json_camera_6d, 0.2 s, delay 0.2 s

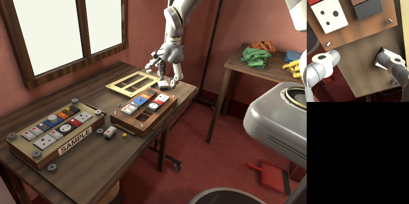R 65 -101 944, -8 81 59, -57 -52 64, 60, tips 0 -42 175, 30 124 157, 0 41 179, -30 124 157. Camera 566, 7 -82 -57
{"arm": {"position": [0.065, -0.101, 0.944], "rotation": [-0.820, 0.278, -0.500, -0.566, -0.523, 0.637], "gripper": 0.060, "thumb": [0.000, -0.042, 0.175], "index": [0.030, 0.124, 0.157], "middle": [0.000, 0.041, 0.179], "ring": [-0.030, 0.124, 0.157]}}

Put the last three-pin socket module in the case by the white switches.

{"arm": {"position": [0.053, -0.135, 1.027], "rotation": [-0.973, 0.069, -0.220, -0.218, -0.590, 0.778], "gripper": 0.059, "thumb": [0.000, -0.042, 0.175], "index": [0.030, 0.125, 0.157], "middle": [0.000, 0.040, 0.178], "ring": [-0.030, 0.124, 0.157]}}
